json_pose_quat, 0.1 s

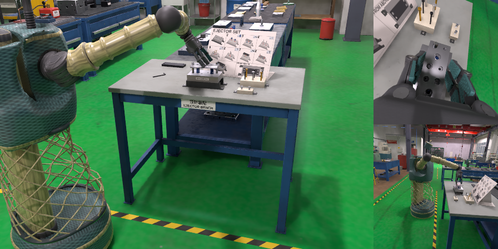R 857 -361 144, 29 -54 -79, -88 -47 0, 56. Base. Camera -621 -1765 706, 62 66 -42, 72 -69 -3
{"arm": {"position": [0.857, -0.361, 0.144], "rotation": [0.167, 0.810, -0.488, 0.280], "gripper": 0.056}, "base": [0.000, 0.000, 0.000]}

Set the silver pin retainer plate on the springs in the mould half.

{"arm": {"position": [0.856, -0.359, 0.148], "rotation": [0.165, 0.811, -0.488, 0.278], "gripper": 0.046}, "base": [0.000, 0.000, -0.001]}
